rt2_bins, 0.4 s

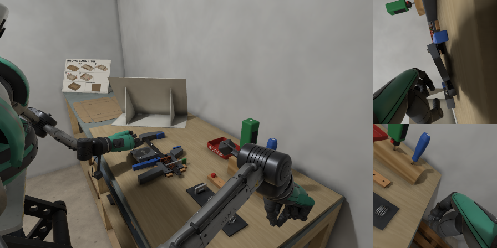R 546 -440 123, 0 1 -100, 100 0 0, 0, tips 15 41 124, 23 50 125, 6 50 125, -10 41 61, -21 40 54. L 436 182 59, 56 73 -39, -82 54 -18, 9, tips 17 -30 106, 18 -64 108, 6 -44 74, -10 -40 66, -22 -39 59. Base. Camera 188 -630 508, 50 77 -40, 84 -54 0

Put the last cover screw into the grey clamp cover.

0 128 128 128 128 128 128 255 128 128 128 128 128 128 128 128 128 128 128 128 128 128 128 138 124 134 100 166 105 231 128 128 128 128 128 128 128 128 128 128 128 128 128 128 128 128 128 128
